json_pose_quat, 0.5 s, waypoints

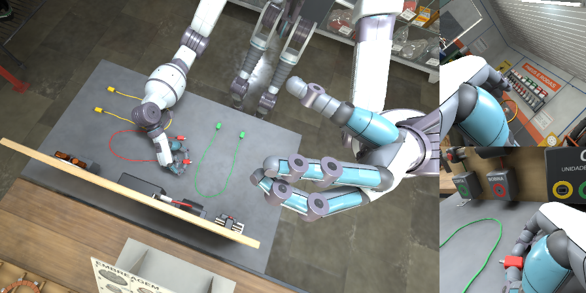R 735 -64 0, -23 66 -72, 94 33 0, 6, tips 25 38 133, 27 74 136, 8 54 93. L 789 142 707, 9 -99 6, -95 -10 -30, 119, tips 21 13 152, 30 -130 154, 6 -130 154. Camera 933 110 935, -33 -9 -94, -48 87 8
{"right": {"position": [0.735, -0.064, 0.000], "rotation": [0.308, -0.535, -0.757, -0.216], "gripper": 0.006, "thumb": [0.025, 0.038, 0.133], "index": [0.027, 0.074, 0.136], "middle": [0.008, 0.054, 0.093]}, "left": {"position": [0.789, 0.142, 0.707], "rotation": [0.404, 0.430, -0.535, 0.604], "gripper": 0.119, "thumb": [0.021, 0.013, 0.152], "index": [0.030, -0.130, 0.154], "middle": [0.006, -0.130, 0.154]}}

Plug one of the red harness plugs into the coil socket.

{"right": {"position": [0.736, -0.061, 0.012], "rotation": [0.308, -0.535, -0.756, -0.216], "gripper": 0.000, "thumb": [0.026, 0.054, 0.126], "index": [0.030, 0.058, 0.127], "middle": [0.009, 0.054, 0.089]}}
